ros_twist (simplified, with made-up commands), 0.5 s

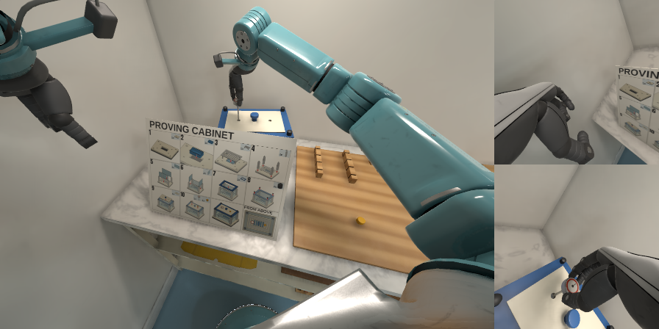R 693 -210 253, -1 0 -100, 100 -9 -1, 26, tips 16 25 125, 25 66 126, 6 65 125. L 458 140 344, 0 0 -100, -82 -58 0, 30, tips 16 -16 107, 16 -78 107, 6 -44 74. Base. Head -22 46. Camera 158 -30 506, 65 -26 -72, -37 -93 0

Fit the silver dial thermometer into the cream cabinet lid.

right_twist: {linear: {x: 0.000, y: -0.001, z: -0.090}, angular: {x: 0.00, y: 0.00, z: 0.00}}
right_gripper: {position: 0.011}
right_thumb: {thumb_x: 0.000, thumb_y: 0.000, thumb_z: 0.000}
right_index: {index_x: 0.000, index_y: 0.000, index_z: 0.000}
right_middle: {middle_x: 0.000, middle_y: 0.000, middle_z: 0.000}
left_twist: {linear: {x: 0.000, y: 0.000, z: 0.000}, angular: {x: 0.00, y: 0.00, z: 0.00}}
left_gripper: {position: 0.030}
left_thumb: {thumb_x: 0.000, thumb_y: 0.000, thumb_z: 0.000}
left_index: {index_x: 0.000, index_y: 0.000, index_z: 0.000}
left_middle: {middle_x: 0.000, middle_y: 0.000, middle_z: 0.000}
cmd_vel: {linear: {x: 0.000, y: 0.000}, angular: {z: 0.000}}
head: {pan: 0.00, tilt: 0.00}
